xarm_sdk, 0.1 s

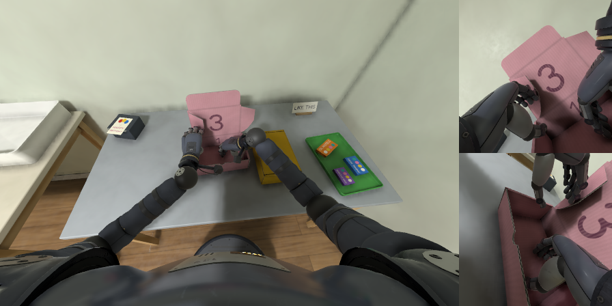R 525 2 778, 1 0 -100, 52 86 0, 53, tips 15 13 125, 21 81 126, 4 81 125, -12 81 122, -27 83 110. L 545 125 878, 68 1 -73, -73 -1 -68, 52, tips 15 -13 124, 22 -81 125, 4 -80 125, -13 -81 122, -28 -83 110. Base. Head 0 55. Camera 120 0 1392, 58 0 -82, 0 -100 0
right.set_servo_cartesian([524.7, 1.5, 777.5, 179.8, 0.3, 148.8])
right.set_gripper_position(471)
right.move_thumb(15.1, 12.8, 124.7)
right.move_index(20.9, 81.3, 125.7)
right.move_middle(4.1, 80.6, 125.4)
right.move_ring(-12.4, 80.9, 121.6)
right.move_little(-27.4, 83.3, 109.5)
left.set_servo_cartesian([544.8, 125.3, 877.8, -136.9, -0.1, -89.0])
left.set_gripper_position(465)
left.move_thumb(15.1, -13.2, 124.2)
left.move_index(22.1, -80.9, 125.1)
left.move_middle(3.8, -80.5, 125.2)
left.move_ring(-12.6, -80.8, 121.6)
left.move_little(-27.5, -82.9, 109.6)
base.move(0.0, 0.0, 0.0)
head.move(0.0, 55.0)

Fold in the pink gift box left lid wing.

right.set_servo_cartesian([524.2, -0.6, 765.9, 179.9, 0.1, 148.7])
right.set_gripper_position(326)
right.move_thumb(15.1, 19.8, 124.7)
right.move_index(20.9, 78.3, 125.7)
right.move_middle(4.1, 78.6, 125.4)
right.move_ring(-13.2, 80.8, 121.6)
right.move_little(-27.5, 83.3, 109.5)
left.set_servo_cartesian([506.1, 118.7, 885.2, -144.9, 0.2, -93.0])
left.set_gripper_position(469)
left.move_thumb(15.2, -13.3, 124.2)
left.move_index(21.9, -81.5, 125.2)
left.move_middle(3.8, -80.7, 125.2)
left.move_ring(-12.6, -80.5, 121.6)
